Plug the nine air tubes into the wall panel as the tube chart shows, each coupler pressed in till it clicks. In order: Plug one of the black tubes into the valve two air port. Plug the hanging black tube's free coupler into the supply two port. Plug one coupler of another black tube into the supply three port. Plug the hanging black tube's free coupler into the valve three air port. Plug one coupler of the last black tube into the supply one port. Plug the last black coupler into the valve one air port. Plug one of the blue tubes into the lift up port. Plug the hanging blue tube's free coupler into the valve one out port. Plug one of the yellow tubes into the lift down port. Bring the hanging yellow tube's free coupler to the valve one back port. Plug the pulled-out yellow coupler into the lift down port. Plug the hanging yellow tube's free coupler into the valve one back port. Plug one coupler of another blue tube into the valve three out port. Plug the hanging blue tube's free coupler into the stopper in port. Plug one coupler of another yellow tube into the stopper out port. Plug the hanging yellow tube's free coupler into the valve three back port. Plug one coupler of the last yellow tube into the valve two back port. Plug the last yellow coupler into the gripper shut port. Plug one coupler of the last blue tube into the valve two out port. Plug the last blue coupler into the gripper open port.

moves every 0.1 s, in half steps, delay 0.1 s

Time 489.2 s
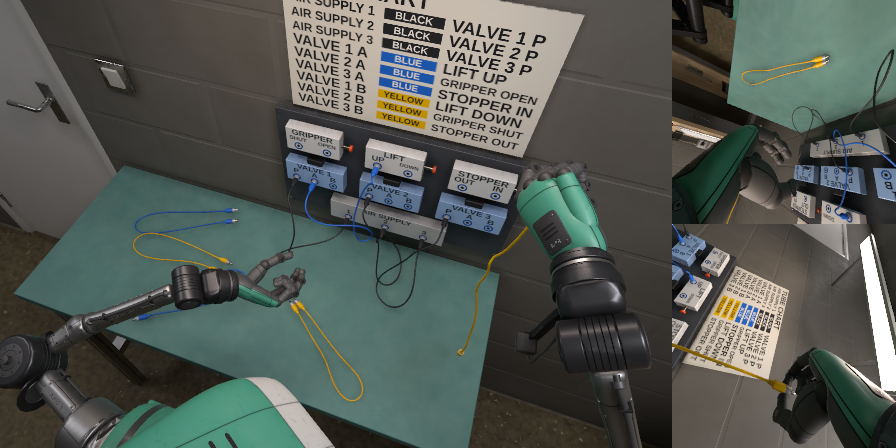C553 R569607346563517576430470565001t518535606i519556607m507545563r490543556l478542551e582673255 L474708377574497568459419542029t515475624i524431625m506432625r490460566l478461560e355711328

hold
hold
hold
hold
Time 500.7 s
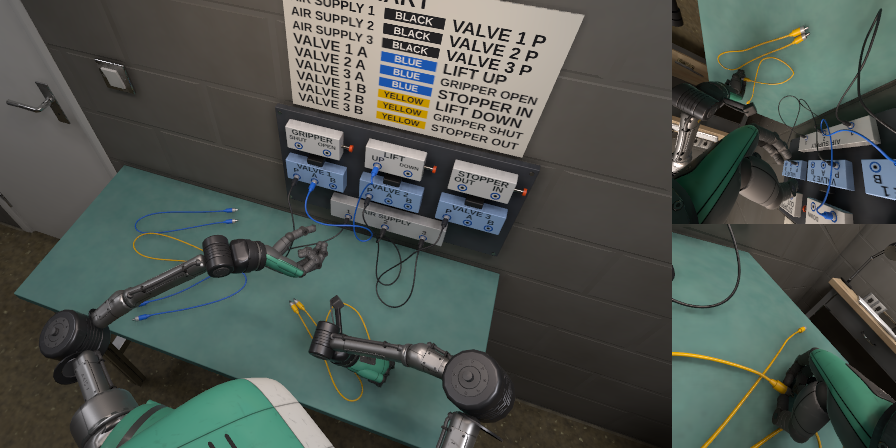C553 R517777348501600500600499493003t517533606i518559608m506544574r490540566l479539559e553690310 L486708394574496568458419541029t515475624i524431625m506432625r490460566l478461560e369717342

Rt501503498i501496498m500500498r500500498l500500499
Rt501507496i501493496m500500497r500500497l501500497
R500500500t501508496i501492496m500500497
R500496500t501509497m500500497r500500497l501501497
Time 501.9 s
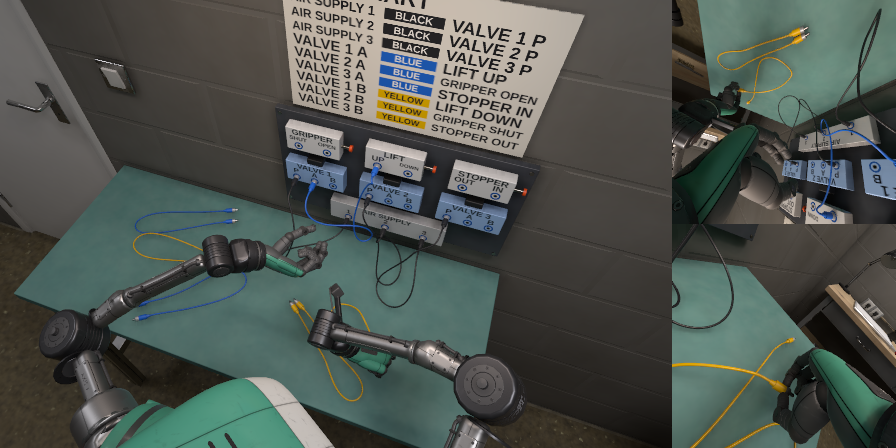C553 R516763348499600500600501495001t517535606i518557607m507544566r491540558l479540553e556682305 L485708394574496568458419541029t515475624i524431625m506432625r490460566l478461560e369717342

R509476515496462507500e523486476
R511476517496462507500
R511474517497462505500m500501499r500501499l500501499
R511474517497462505500
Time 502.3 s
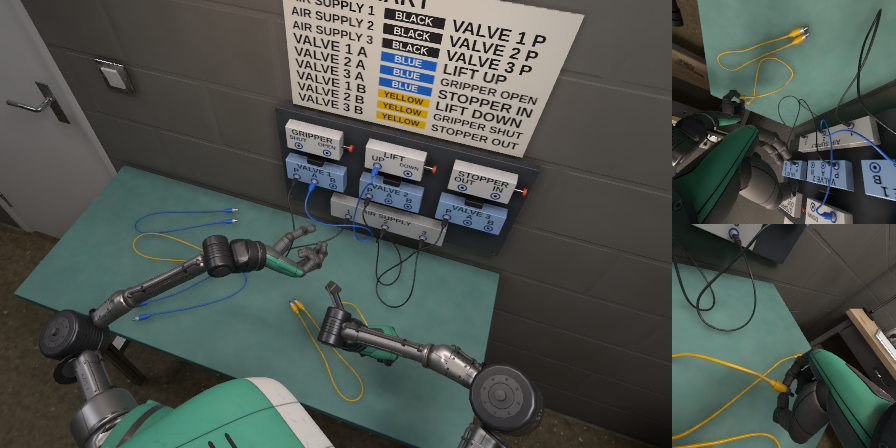C553 R519757352496600495597505524001t518535606i518557607m506545563r490541557l478541551e560679300 L486708394574497568458419542029t515475624i524431625m506432625r490460566l478461560e369717342

R509476515495462504500
R509476515494464506500
R511476517496464507500
R511474517497462505500e523494472
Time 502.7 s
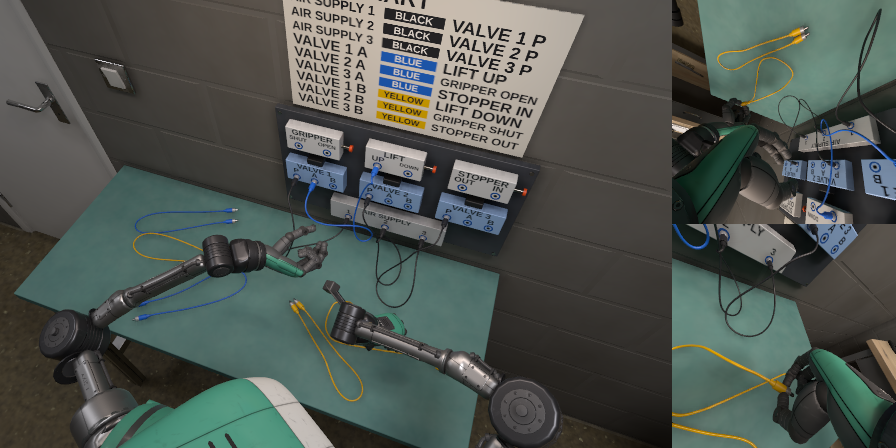C553 R521752355495599490586509550002t518535606i518557607m506546562r490542556l478542551e566678295 L486708394574496568458419541029t515475624i524431625m506432625r490460566l478461560e369717342

R509474515497462505500e519494474
R508474517496462507500
R510476518496464507500
R511476517496464507500
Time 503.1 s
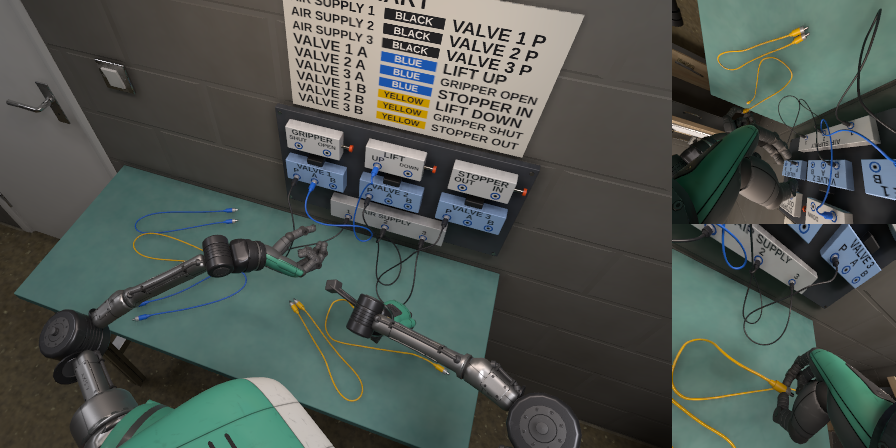C553 R523746359494599486568514572002t518535606i518557608m506546562r490542556l478542551e570678290 L485708394574496568458419541029t515475624i524431625m506432625r490460566l478461560e369717342

R509476515496462507500
R509474515497462505500
R509476515495462504500
R508476517494462506500e509504489
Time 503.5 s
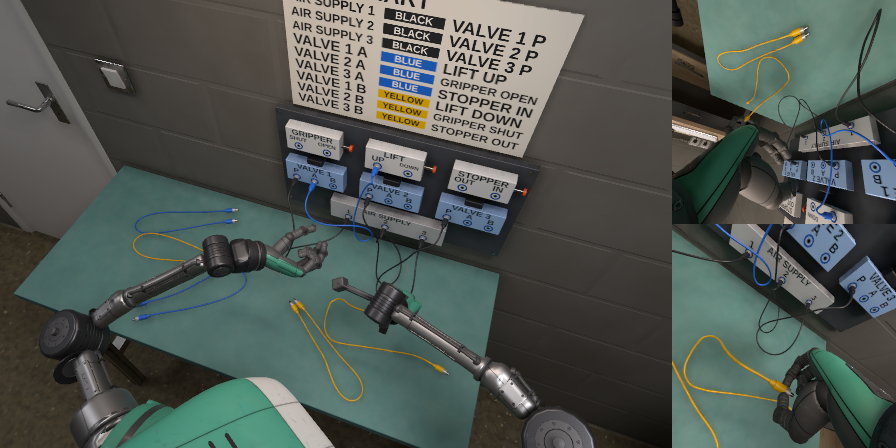C553 R525741362495598481546519587002t518535606i518557608m506546562r490542556l478542551e574680286 L486708394574497568458419542029t515475624i524431625m506432625r490460566l478461560e369717342

R508474517496462507500e507500490
R509474515497462505500
R509474515497462505500 L503498495
R509476515496462507500 L524502478
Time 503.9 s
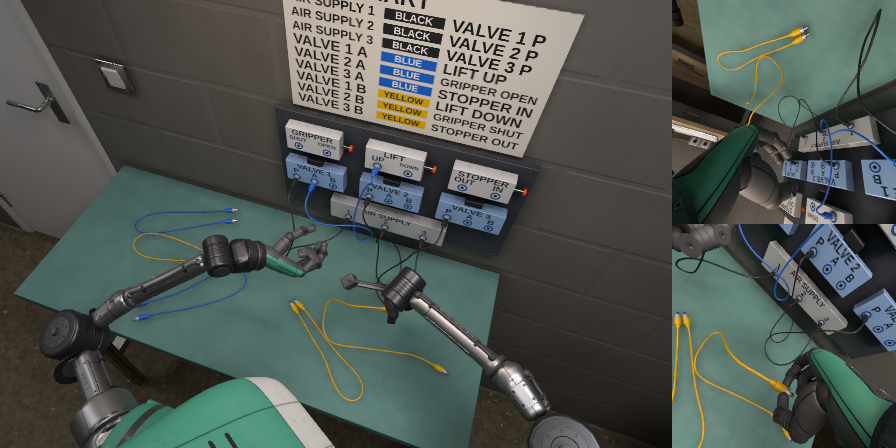C553 R528736365498597477519523595002t518535606i518557608m506546562r490542556l478542551e576681284 L486708394574497568458419541029t515475624i524431625m506432625r490460566l478461560e369717342

R509476515496464507500 L549506458e526498519
R511476517496464507500i502491495r500501500 L570508441
R511474517497462505500 L579508430
R509476515495462504500 L582510425
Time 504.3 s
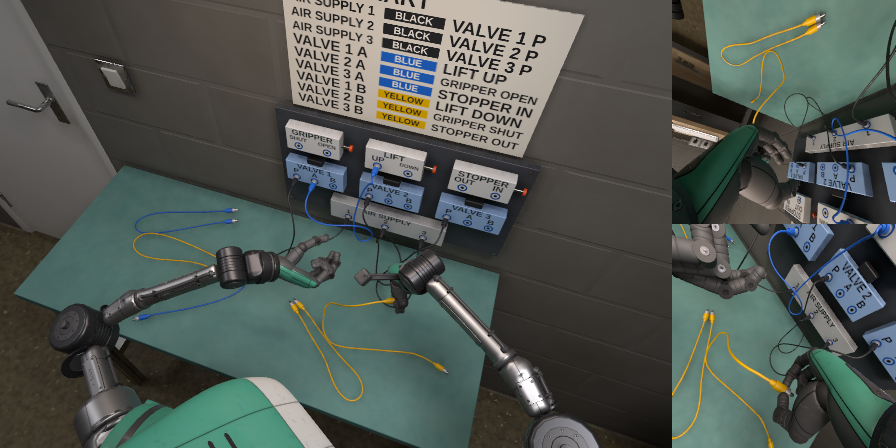C553 R530731369500596474491526596001t518535606i518557607m506546562r490542556l478542551e576683286 L495709386574496568458419541029t515475624i524431625m506432625r490460566l478461560e374717346

R506474516497462505500 L582508425
R509474515496462507500 L582508425
R509474515496462507500 L581508427499502502500
R509474515495462504500e478500526 L569508438
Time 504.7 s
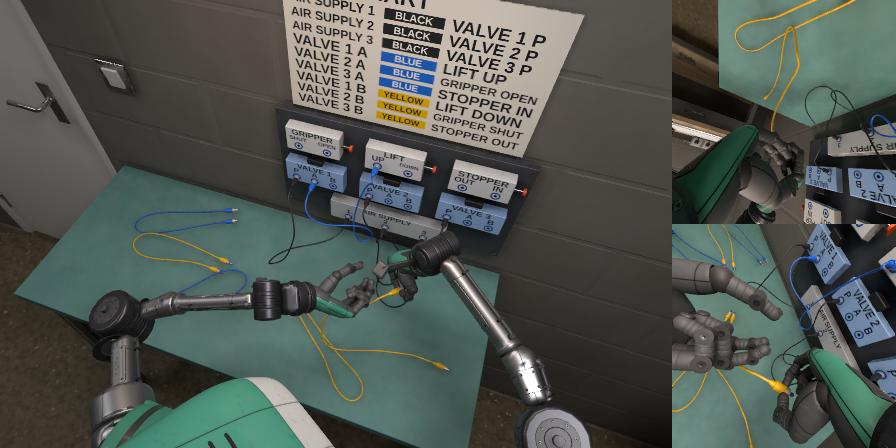C553 R532725372505596471464528589001t517535606i519557607m506546562r490543556l478542551e574685289 L512711370573497568458419541029t515475624i524431625m506432625r490460566l478461560e391719354

R509474515495464504500e474496529 L549506453
R506480513497470505500 L525502476
R502486508498480503500 L508500491
R501492503499488502500
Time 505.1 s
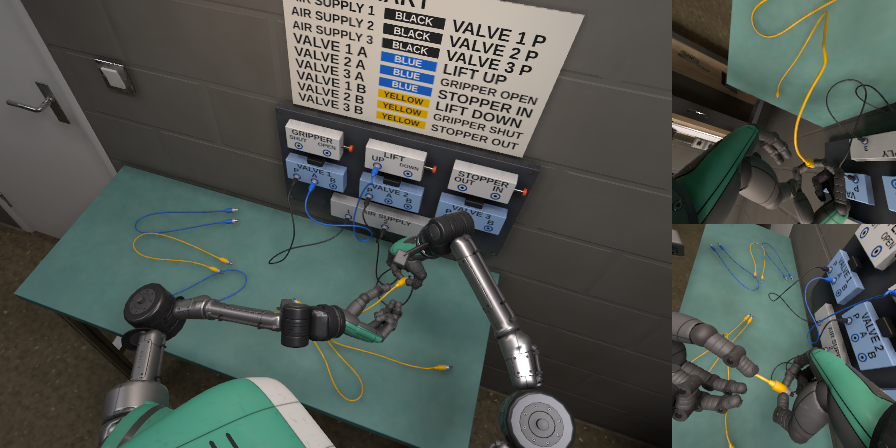C553 R534720375509595470441529576001t517535606i519557607m506546562r490543556l478542551e569685295 L523713360574497567459419542029t515475624i524431625m506432625r490460566l478461560e404720357

R502494501500494500500
hold
hold
hold
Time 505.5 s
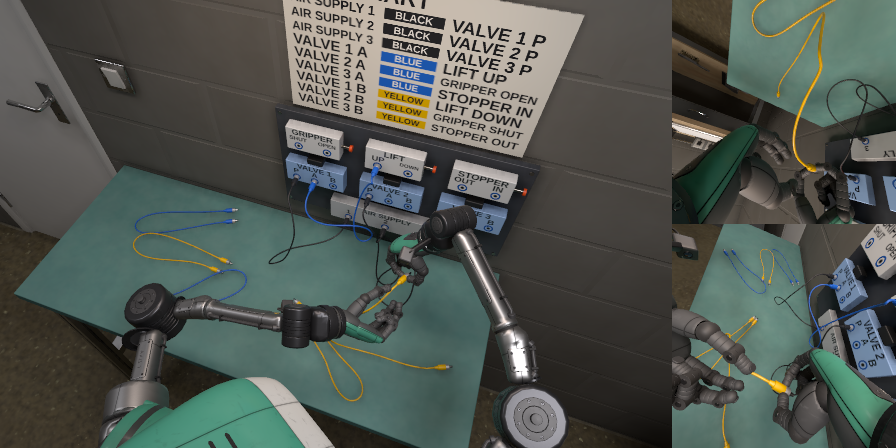C553 R534719376510595470437529572001t517535606i519557607m506546562r490543556l478542551e568686297 L523713360574497567459419542029t515475624i524431625m506432625r490460566l478461560e404720357

hold
hold
hold
hold
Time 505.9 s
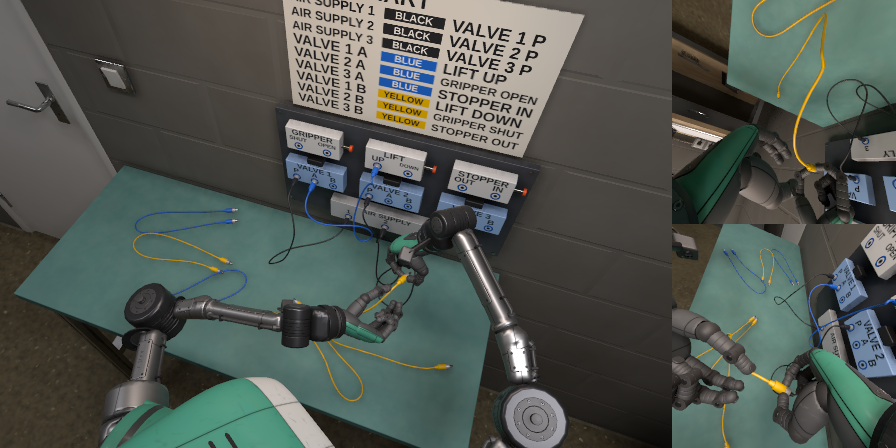C553 R534719376510595470437529572001t517535606i519557607m506546562r490543556l478542551e568686296 L523713360574497567459419542029t515475624i524431625m506432625r490460566l478461560e404720357

hold
hold
hold
hold
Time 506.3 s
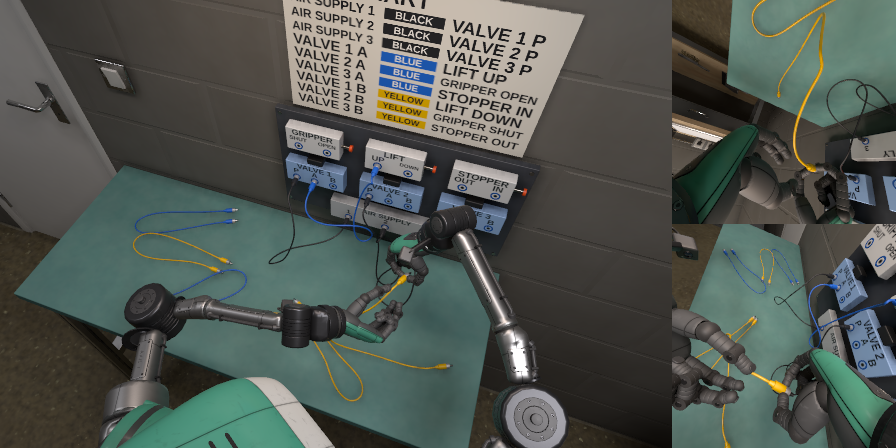C553 R534719376510595470437529572001t517535606i519557607m506546562r490543556l478542551e568686296 L523713360574497567459419542029t515475624i524431625m506432625r490460566l478461560e404720357

hold
hold
hold
L520492518492496509500
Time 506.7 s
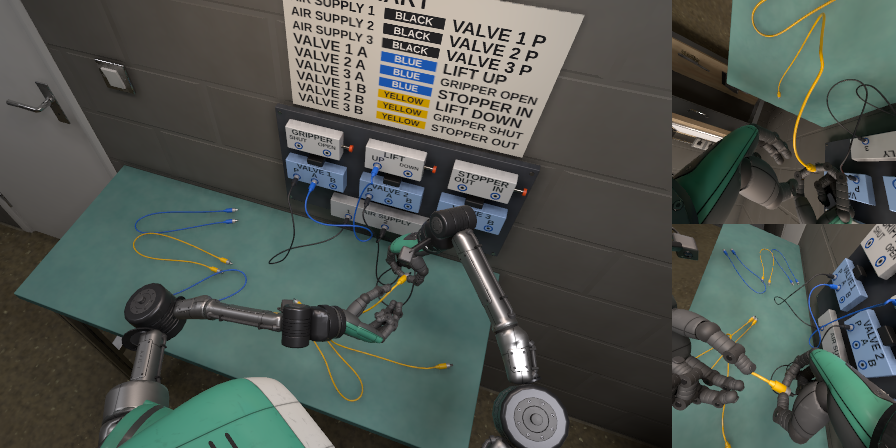C553 R534719376510595470437529572001t517535606i519557607m506546562r490543556l478542551e568686296 L523713360574497567459419542029t515475624i524431625m506432625r490460566l478461560e404720357

L536488536485494516500
L537494538488496511500
L522506531
L505512525
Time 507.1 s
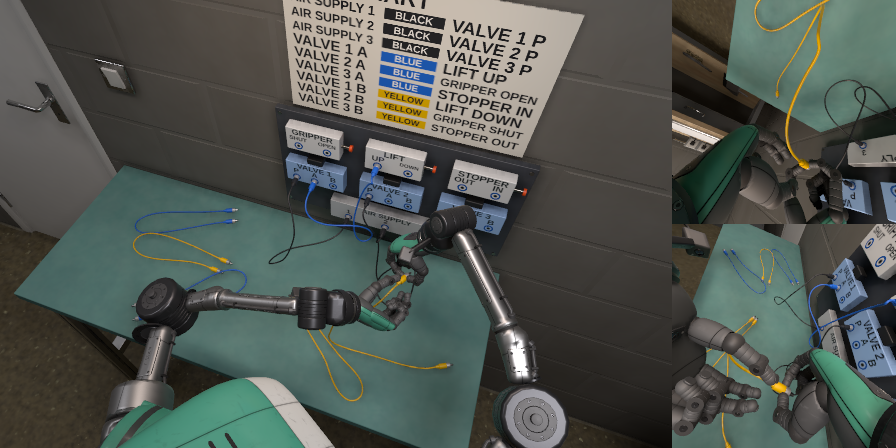C553 R534719376510595470437529572001t517535606i519557607m506546562r490543556l478542551e568685296 L529712366572508569464419547029t515475624i524431625m506432625r490460566l478461560e412716358

L494512520
L493510514
L495508508
hold
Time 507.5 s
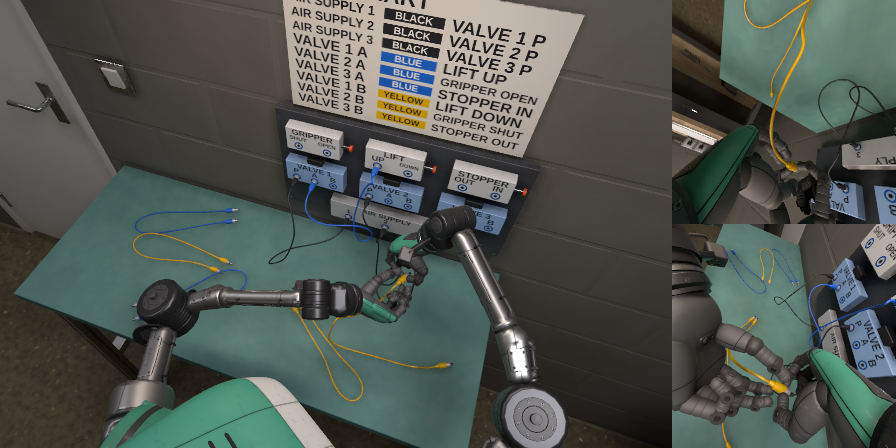C553 R534719376510595470437529572002t517535606i519557607m506546562r490543556l478542551e568686296 L529715370572508569464419547029t515475624i524431625m506432625r490460566l478461560e411717358

L499500502
hold
hold
hold
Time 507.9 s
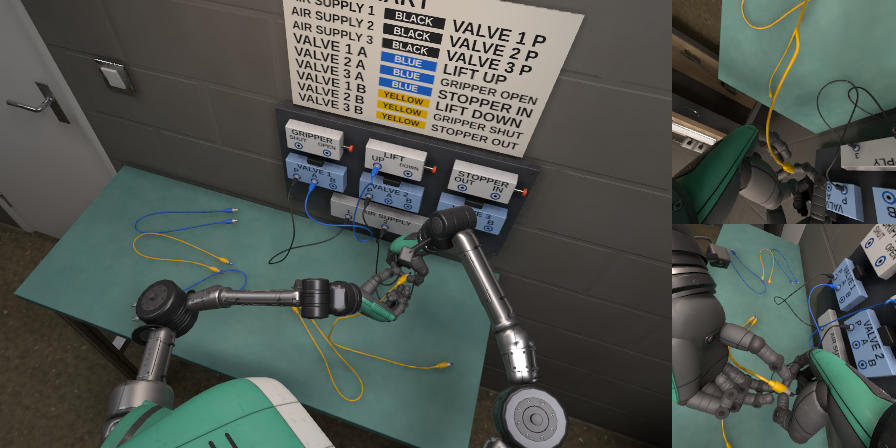C553 R534719376510595470437529572002t517535606i519557607m506546562r490543556l478542551e568686296 L529715371572508569464419547029t515475624i524431625m506432625r490460566l478461560e410718358

hold
Lt500498500i500502500m500503500
Lt500495500i500504500m500505500
Li500504500m500505500
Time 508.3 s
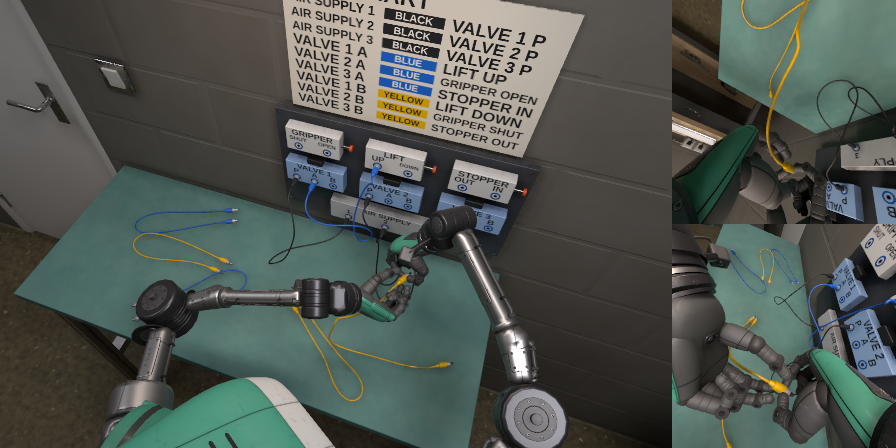C553 R534719376510595470437529572002t517535606i519557607m506546562r490543556l478542551e568686296 L529715371572508569464419547028t515475624i524432625m506432625r490460566l478461560e410718358

Lt500496500i500504500m500505500
Lt500496500i500504500m500505500
Li500504500m500505500
Lt500497500i500504500m500505500
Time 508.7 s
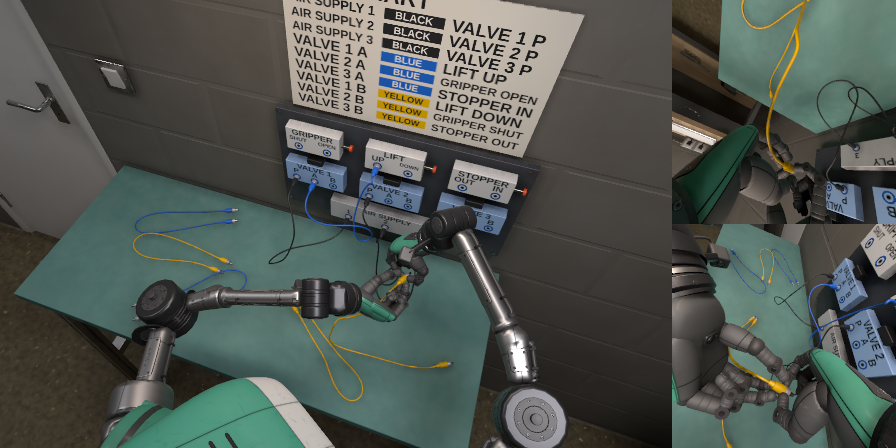C553 R534719376510595470437529572002t517535606i519557607m506546562r490543556l478542551e568686296 L529715371572508569464419547016t515469624i524437625m506439625r490460566l478461560e410718358

Lt500496500i500505500m500501500
Li500505500
Lt499496500i500501500
Lt499496500i500499500m500499500
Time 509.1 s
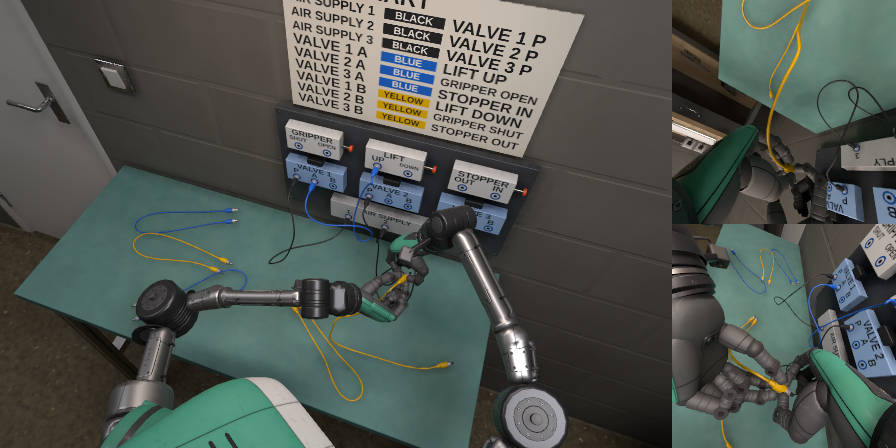C553 R534719376510595470437529572001t517535606i519557607m506546562r490543556l478542551e568686297 L529715371572508569464419547008t516465624i524441626m506441626r490460566l478461560e410718358

Lt500496500
Lt500498499i499504499m500503499
Lt501493497i498509497m500507497r500500498l501500498
Lt502487495i498511497m500510496r500500497
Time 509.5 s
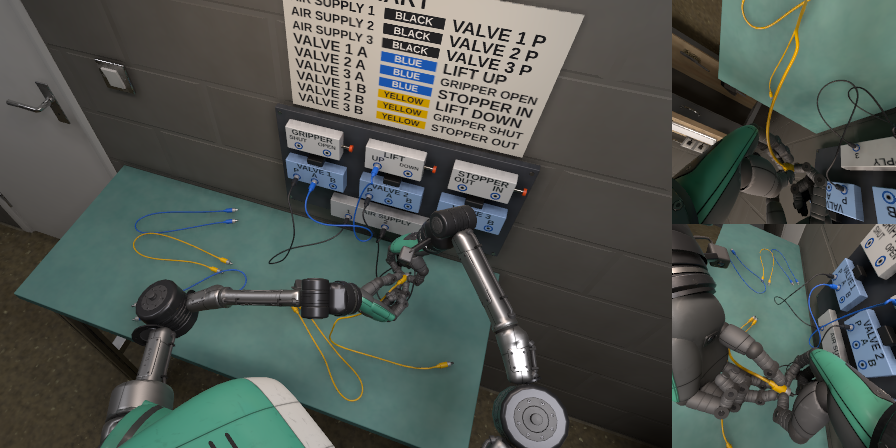C553 R534719376510595470437529572002t517535606i519557607m506546562r490543556l478542551e568686297 L529715371572508569464419547007t515462624i524440626m506441626r490460566l478461560e410718358

Lt502485494r500500497l501500497
Lt502485494m500507497r500500497
Li498509497r500500497l501500497
Lt501485495r500500497
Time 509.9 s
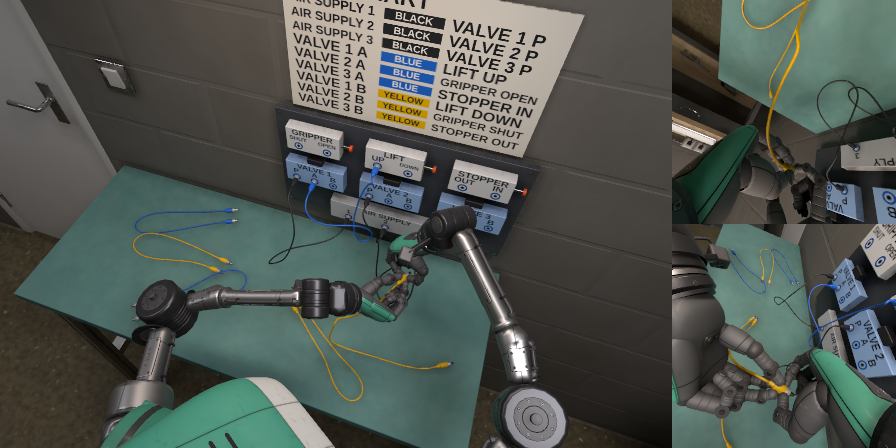C553 R534719376510595470437529572001t517535606i519557607m506546562r490543556l478542551e568685297 L529715371572508569464419547004t515462624i524442626m506443625r490460563l479461557e410718358

Lr500500497l500500498
Lr500500497l500500498
hold
Rt501506498i501494497 Lt501484494i498510496m499508496r500499498l500499498
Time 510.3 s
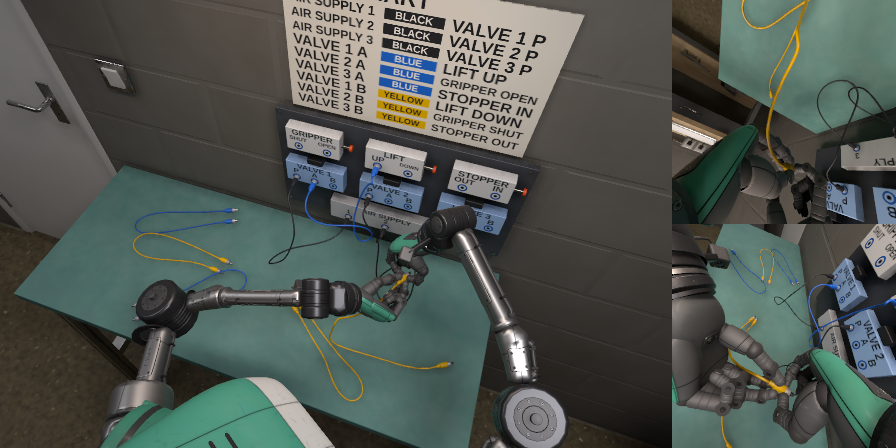C553 R534719376510595470437529572001t517535606i519557607m506546562r490543556l478542551e568685297 L529715371572508569464419547004t515461624i524442626m507443625r491460559l479461553e410718358

Rt500502499i500498499
Rt500499500i500501500
Rt500499500i500501500 Lr499499499l500499499
Rt500498501i500501500
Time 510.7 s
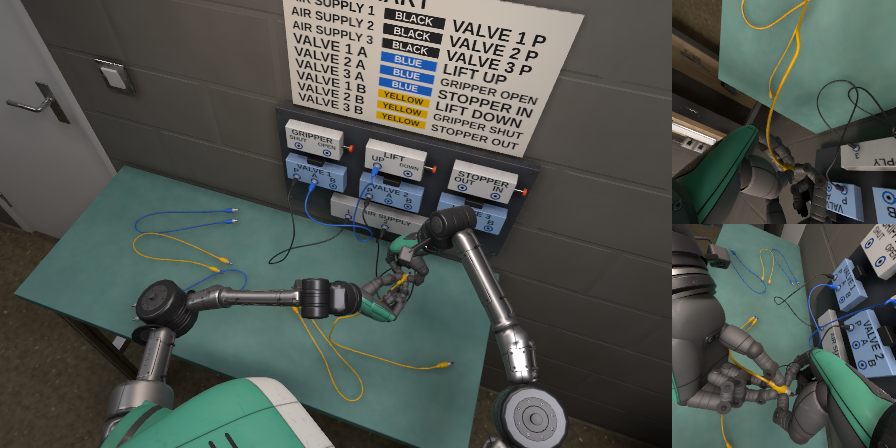C553 R534719376510595470437529572003t517534606i519559607m506546562r490543556l478542551e568685297 L529715371572508569464419547003t515461624i524443626m506443625r491459557l479460552e410718358

Rt500497501i500502500
Rt500494501i499507500m500499502r500499501l500499501 Lr500498499l500499499
Rt500493500i499507500m500498506r500498504
Ri499505500m500498507l501498505
